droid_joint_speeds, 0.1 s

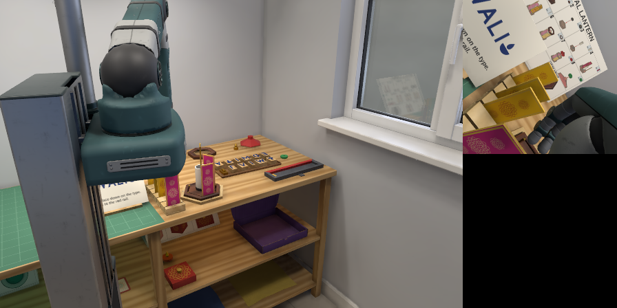R joints -80 63 111 -35 -32, 160 514 191, 34 9 -94, -25 97 0, 19, tips 15 30 125, 21 64 126, 4 64 125. Torso joints 936. Base. Camera 75 -738 729, 22 90 -37, 97 -24 -1

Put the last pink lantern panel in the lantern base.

[-0.06, 0.20, -0.23, 0.04, -0.10, 0.81, 0.000, 0.000, 0.000, 0.000, 0.000, 0.000, 0.000, 0.000, 0.000, -0.001, 0.000, 0.000, 0.00]
